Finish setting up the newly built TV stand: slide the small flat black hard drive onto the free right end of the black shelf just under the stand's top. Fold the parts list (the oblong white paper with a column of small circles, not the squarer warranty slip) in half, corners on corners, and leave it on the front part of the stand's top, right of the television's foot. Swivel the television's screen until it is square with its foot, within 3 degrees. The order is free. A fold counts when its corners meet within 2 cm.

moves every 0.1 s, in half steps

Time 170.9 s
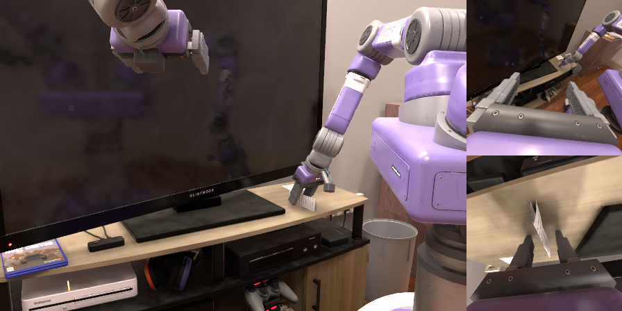C512 R552607571473587542416500446045e600488550 L478503422511537592599501488094e533438361

R521478510
R527486513
R530494518
R532498518
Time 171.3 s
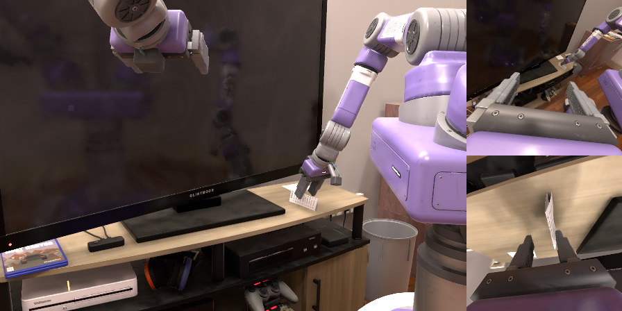C512 R558603574473587542416500445045e605484550 L478503422511537592599501488094e533438361

R532496516
R533488512
R536476502e533476496
R537468496e539468492
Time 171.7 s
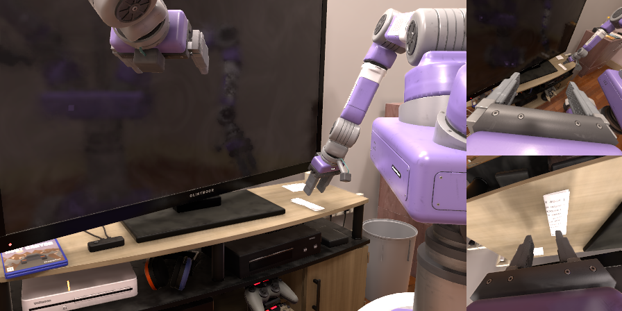C512 R565600576473587542416500445045e611481549 L478503422511537592599501488094e533438361

R531470495
R521480494
R510490497
hold
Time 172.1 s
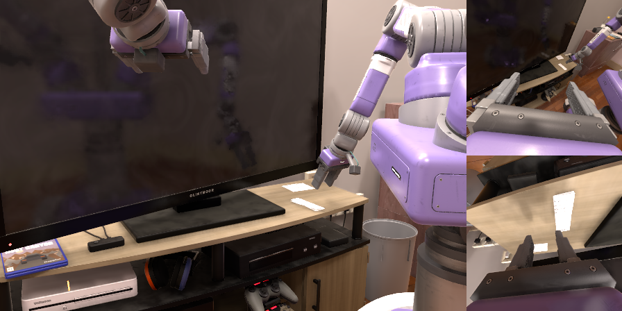C512 R570596575473587542416500445045e615476548 L478503422511537592599501488094e533438361

hold
R481500492500498500475
R458500481500496502460
R435502466500492504460
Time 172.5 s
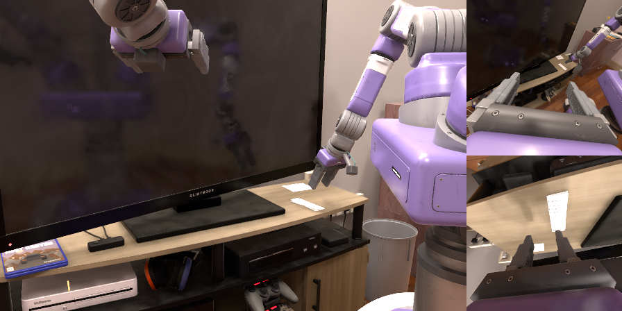C512 R567596574472586542417500445045e613476548 L478503422511537592599501488094e533438361

R420502459500490504460
R409502451502490504500e445516506
R403500447502490504471e445520504
R404500445502490504500
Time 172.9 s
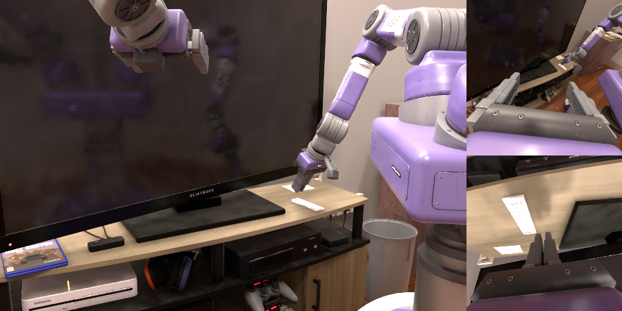C512 R547596563466585540422497438001e601480550 L478502422511537592599501488094e533438361

R406500443504490504500
R408500443504490504500
R408500443504492504500
R408500441506492505500e435530487
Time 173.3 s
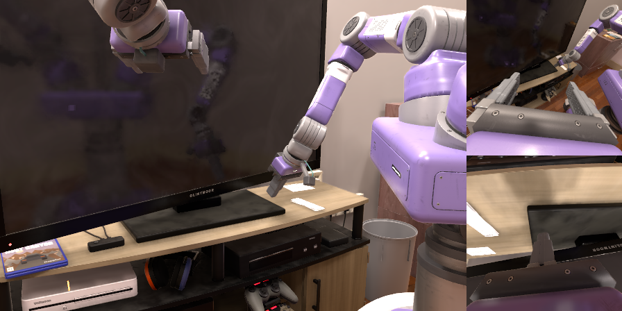C512 R526596551460583539426497433000e586485548 L478503422511537592599501488094e533438361

R408500439507490507500e436536483
R410498439509490507500e436534479
R410498437509490509500e436536475
R413498434509490509500e435540468
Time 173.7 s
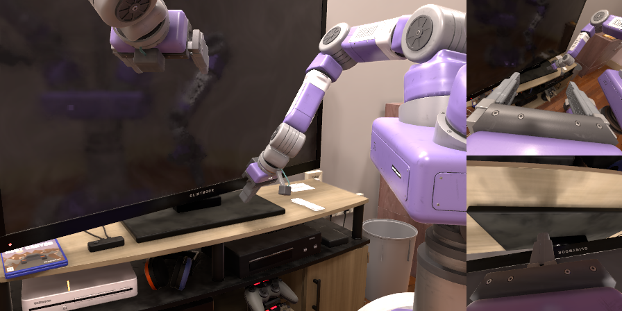C512 R506596538453578541431497427000e572493543 L478503422511537592599501488094e533438361

R413498432509490511500
R413498432511488513500
R413498432511486513500
R413498430511486513500e447538456
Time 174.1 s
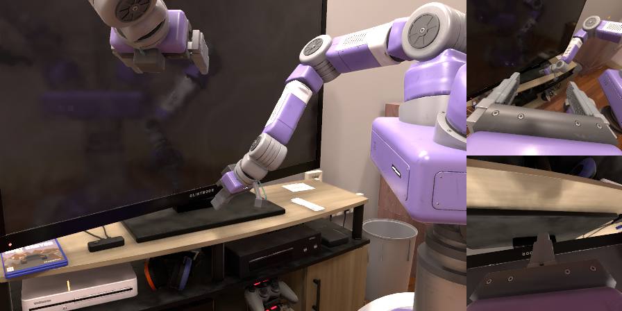C512 R487595523443570542438497421000e558501535 L478503422511537592599501488094e533438361

R413498430510486515500
R415500432510486515500
R413502432510486515500
R413504432510486515500
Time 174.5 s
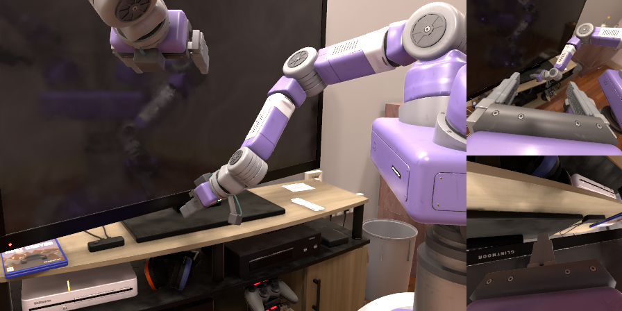C512 R468595508431560541447498415000e546509523 L478503422511537592599501488094e533438361

R417504434511486513500e459538433
R425504447509488511500e469534440
R435504466507490509500e477526451
R448502498506492505500
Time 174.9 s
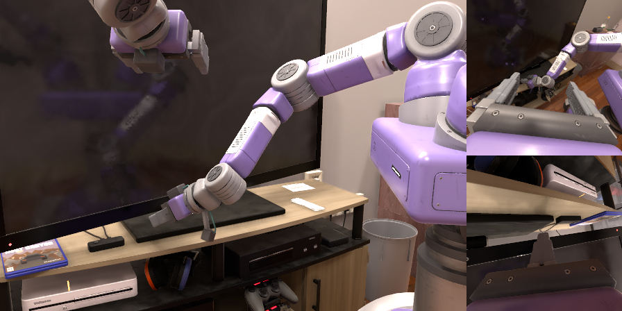C512 R451597497423551538455500411000e539516509 L478503422511537592599501488094e533438361

R457500525
R466500534
R475500529
R486498517
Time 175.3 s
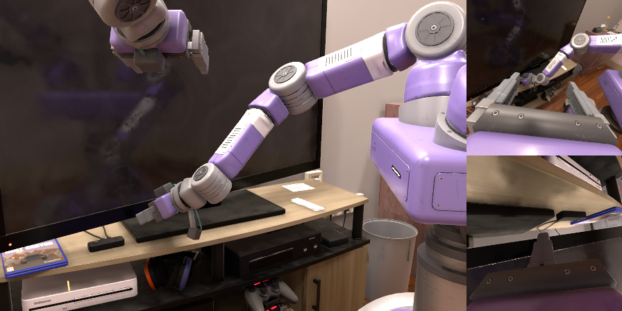C512 R443597502422550538457501410000e537517507 L478503422511537592599501488094e533438361

hold
hold
hold
R493500507
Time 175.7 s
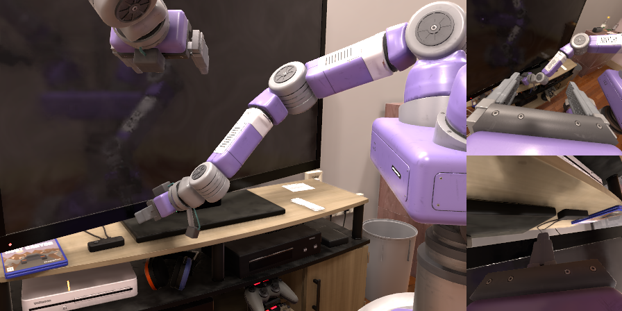C512 R443596503422550538457500410000e537517507 L478503422511537592599501488094e533438361

R486500515
R484502518
R482502518
R477500522
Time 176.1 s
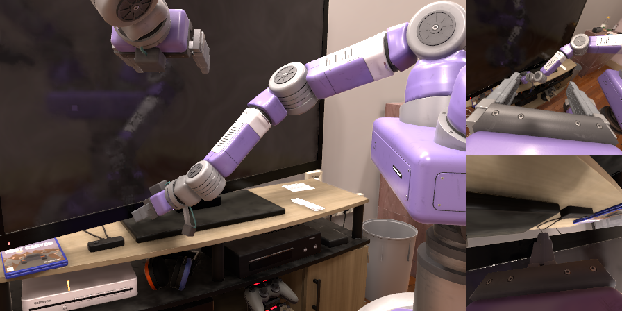C512 R440596506422550538457500410000e537517506 L479502422511537592599501488094e533438361

R473500527
R473502529
R475502527
R479502524
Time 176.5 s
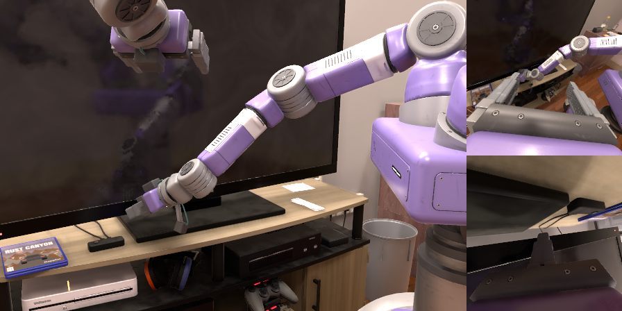C512 R434596511422550538457501410000e536519503 L478503422511537592599501488094e533438361

R486500519
R493500509
hold
hold
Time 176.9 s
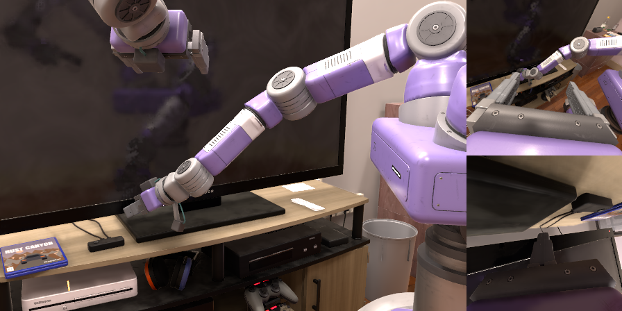C512 R433596513422550538457500410000e536519501 L478503422511537592599501488094e533438361

R515490494
R532480486500500500529
R547470477e514464552
R556464472500500500540
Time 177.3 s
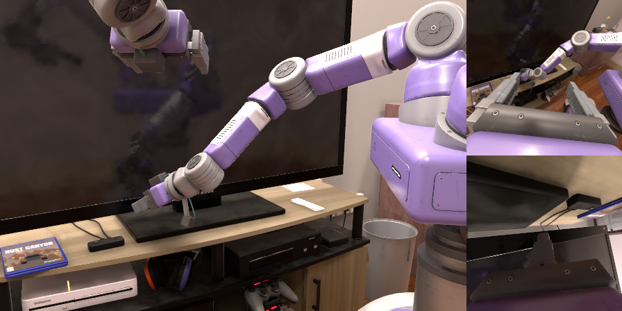C512 R441592509422550538457500410000e537514509 L478503422511537592599501488094e533438361

R562458469500500500540
R564458469500500500540
R553468476500500500540
R536478484500500500540
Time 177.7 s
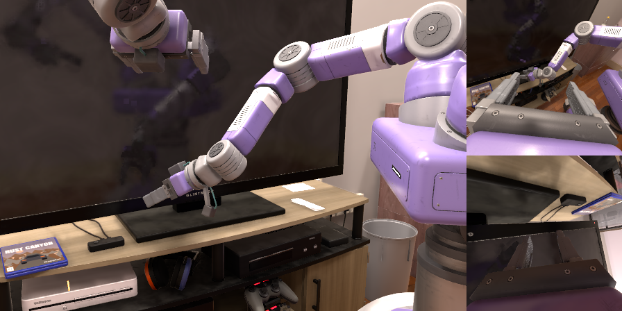C512 R453584503422550537457500410057e541505517 L478503422511537592599501487094e533438361

R517490492500500500540
R504496496500502500530
hold
hold
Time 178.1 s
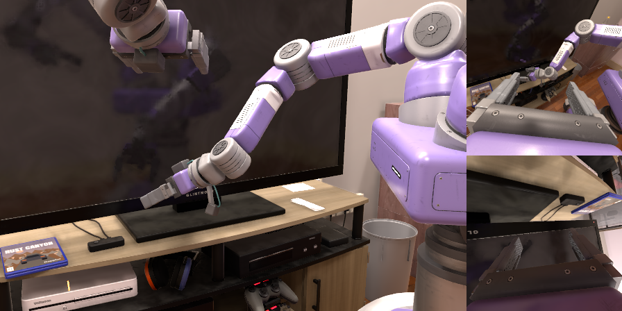C512 R454583502422550538456500410094e541503518 L478503422511537592599501488094e533438361

hold
hold
hold
hold
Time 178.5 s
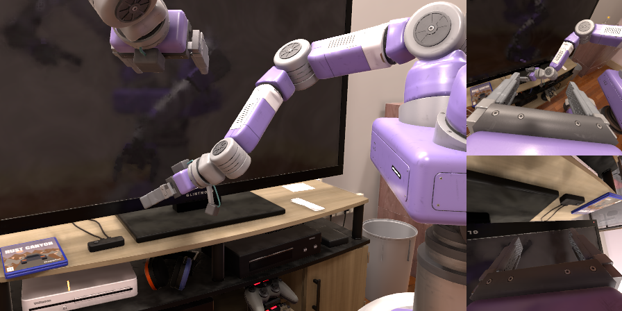C512 R454583502422550538456500410094e541503518 L478503422511537592599501488094e533438361

hold
hold
hold
hold
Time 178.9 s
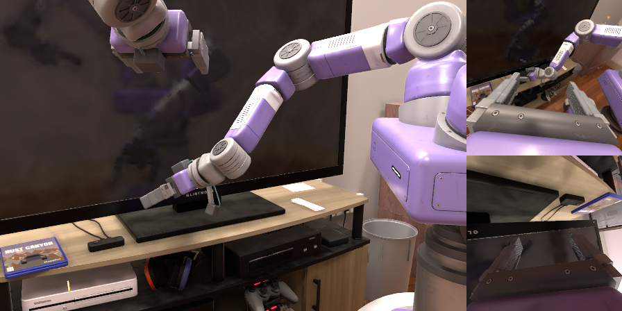C512 R454583502422550538456500410094e541503518 L478503422511537592599501488094e533438361

done
